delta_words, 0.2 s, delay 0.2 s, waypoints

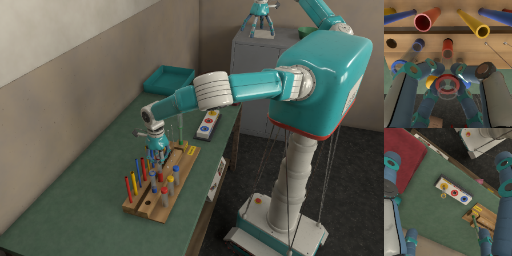R 302 426 1352, 0 100 0, -47 0 -88, 126, tips 0 -73 123, 72 0 123, 0 72 123, -72 0 123. L -134 750 823, 1 100 -1, -44 1 90, 14, tips 0 14 122, 14 0 122, 0 -14 122, -13 0 122. Base. Camera 903, 0 59 81, 100 1 0

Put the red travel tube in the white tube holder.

R right 0 L right 19 up 76 away 20 tipaway 0 close 14t500489494i484500491m500516491r516500491 B500500500
